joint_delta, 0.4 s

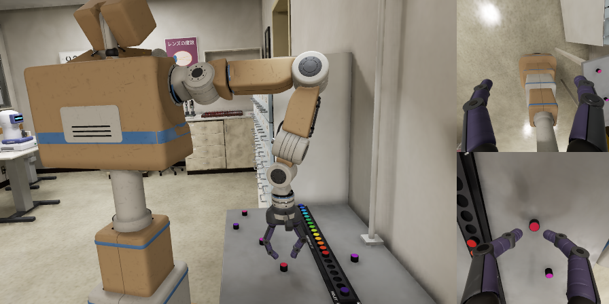R joints -37 98 -80 119 31 -19 -24, -45 -509 52, 3 0 -100, -26 97 -1, 32, tips 0 -25 146, 0 24 147. L joints 120 -7 -112 73 -74 35 -101, 407 48 330, 0 0 -100, 0 -100 0, 126, tips 0 75 146, 0 -74 147. Torso joints 627. Base. Camera -815 -608 523, 93 29 -22, 29 -96 -6

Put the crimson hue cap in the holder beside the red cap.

R507493515502463486509499t500500500i500500500 B500500500
